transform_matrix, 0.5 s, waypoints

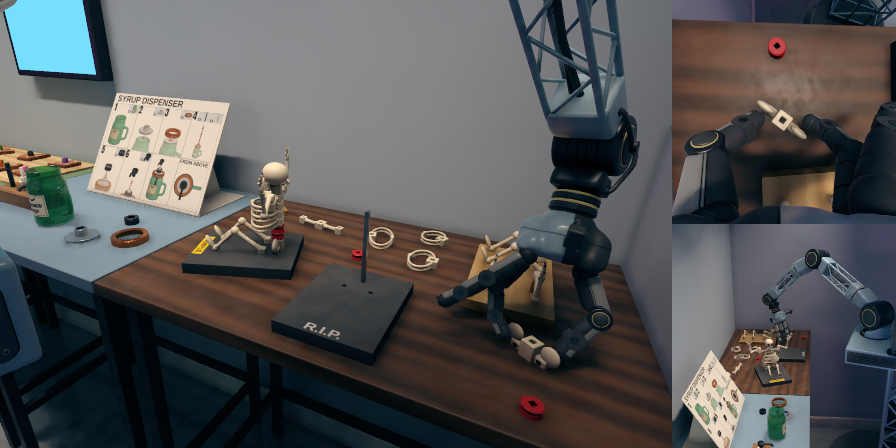R 666 -338 32, -44 -3 -90, -20 98 6, 52, tips 0 -39 176, 30 122 159, 0 36 178, -30 122 159. Camera 135 -423 380, 70 60 -38, 66 -75 3
matrix: -0.877 -0.195 -0.438 0.666 -0.202 0.979 -0.031 -0.338 0.435 0.062 -0.898 0.032; gripper: 0.052; thumb: 0.000 -0.039 0.176; index: 0.030 0.122 0.159; middle: 0.000 0.036 0.178; ring: -0.030 0.122 0.159

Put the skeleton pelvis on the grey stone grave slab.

matrix: -0.875 -0.209 -0.436 0.666 -0.215 0.976 -0.037 -0.337 0.434 0.061 -0.899 0.032; gripper: 0.042; thumb: 0.000 -0.035 0.176; index: 0.030 0.124 0.157; middle: 0.000 0.031 0.178; ring: -0.030 0.124 0.157
